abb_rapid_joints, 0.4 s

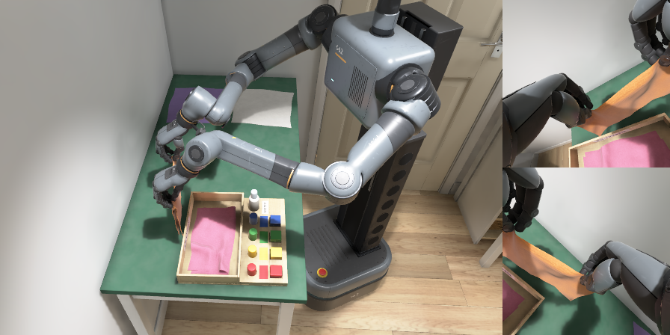R joints 48 31 -47 91 22 -86 69, 669 -101 183, -1 1 -100, 96 -27 -1, 0, tips 17 43 122, 24 57 124, 6 60 124, -13 53 121. L joints 57 31 -52 79 40 -64 38, 716 55 183, 1 0 -100, -96 28 -1, 0, tips 15 -43 121, 24 -56 124, 6 -55 124, -13 -51 121. Torso joints 709. Base. Camera 786 805 1051, -27 -64 -72, -92 39 0
T_ROB_R: MoveAbsJ [48.1,30.9,-47.4,90.9,22.5,-86.4,68.8], vmax, fine, tool0;
T_ROB_R: g_MoveTo 0.0;
T_ROB_R: Set_thumb [17.3,43.3,121.7];
T_ROB_R: Set_index [24.4,57.4,124.4];
T_ROB_R: Set_middle [5.6,59.5,124.0];
T_ROB_R: Set_ring [-13.1,53.3,121.2];
T_ROB_L: MoveAbsJ [56.8,31.2,-52.1,79.2,40.3,-63.8,38.2], vmax, fine, tool0;
T_ROB_L: g_MoveTo 0.0;
T_ROB_L: Set_thumb [15.3,-43.3,121.2];
T_ROB_L: Set_index [24.3,-55.7,124.0];
T_ROB_L: Set_middle [5.6,-55.1,123.8];
T_ROB_L: Set_ring [-12.9,-50.7,121.4];
Set_torso [708.7];
Set_base [0.0,0.0,0.0];

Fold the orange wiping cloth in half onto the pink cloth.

T_ROB_R: MoveAbsJ [52.5,24.4,-49.5,82.9,20.4,-87.8,73.0], vmax, fine, tool0;
T_ROB_R: Set_thumb [21.4,70.5,107.4];
T_ROB_R: Set_index [22.5,38.6,116.1];
T_ROB_R: Set_middle [5.6,50.4,119.9];
T_ROB_R: Set_ring [-13.3,54.1,121.2];
T_ROB_L: MoveAbsJ [58.4,32.1,-50.6,72.7,47.0,-59.5,27.4], vmax, fine, tool0;
T_ROB_L: Set_thumb [21.4,-69.6,107.4];
T_ROB_L: Set_index [22.4,-38.3,116.1];
T_ROB_L: Set_middle [5.6,-46.9,119.4];
T_ROB_L: Set_ring [-13.0,-51.4,121.3];
